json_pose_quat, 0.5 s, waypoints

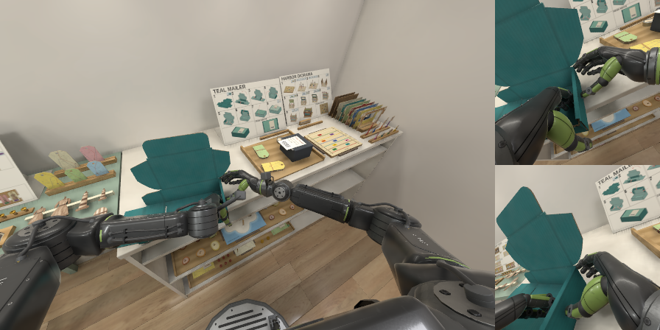R 520 -24 898, -1 91 -41, 99 6 11, 75, tips 9 1 124, 21 92 125, 4 89 125, -12 86 121, -27 85 110. L 427 -5 870, 7 -30 -95, -96 -26 1, 73, tips 15 -3 125, 22 -90 125, 4 -91 125, -12 -91 122, -28 -93 108. Base. Camera 103 -19 1403, 71 -16 -69, -22 -98 0
{"right": {"position": [0.520, -0.024, 0.898], "rotation": [0.361, -0.554, -0.631, -0.406], "gripper": 0.075, "thumb": [0.009, 0.001, 0.124], "index": [0.021, 0.092, 0.125], "middle": [0.004, 0.089, 0.125], "ring": [-0.012, 0.086, 0.121], "little": [-0.027, 0.085, 0.110]}, "left": {"position": [0.427, -0.005, 0.870], "rotation": [0.098, 0.785, -0.599, 0.120], "gripper": 0.073, "thumb": [0.015, -0.003, 0.125], "index": [0.022, -0.090, 0.125], "middle": [0.004, -0.091, 0.125], "ring": [-0.012, -0.091, 0.122], "little": [-0.028, -0.093, 0.108]}, "base": [0.000, 0.000, 0.000]}

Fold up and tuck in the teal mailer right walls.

{"right": {"position": [0.532, -0.035, 0.907], "rotation": [0.363, -0.580, -0.603, -0.409], "gripper": 0.073, "thumb": [0.015, 0.003, 0.124], "index": [0.021, 0.091, 0.126], "middle": [0.004, 0.091, 0.125], "ring": [-0.012, 0.091, 0.121], "little": [-0.028, 0.092, 0.108]}, "left": {"position": [0.426, -0.010, 0.869], "rotation": [0.105, 0.778, -0.608, 0.118], "gripper": 0.071, "thumb": [0.015, -0.002, 0.124], "index": [0.025, -0.087, 0.126], "middle": [0.005, -0.091, 0.125]}}
